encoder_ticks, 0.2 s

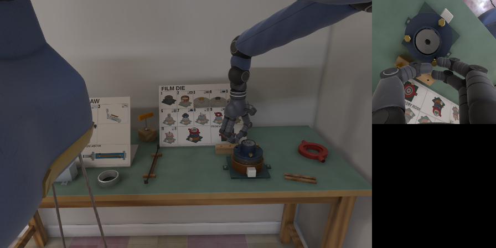R joints 82 63 -107 102 -68 -9 -4, 661 -483 935, -1 -1 -100, -67 74 0, 1, tips 0 -14 159, 15 13 161, -15 5 157. Torso joints 910. Base. Camera -254 -435 1410, 90 15 -41, 15 -99 -4
2979,2766,836,3214,1275,1945,2005,1,0,-14,159,15,13,161,-15,5,157,910,0,0,2048

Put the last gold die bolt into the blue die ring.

2978,2765,835,3213,1277,1945,2005,0,0,-9,155,15,4,157,-15,6,157,910,0,0,2048
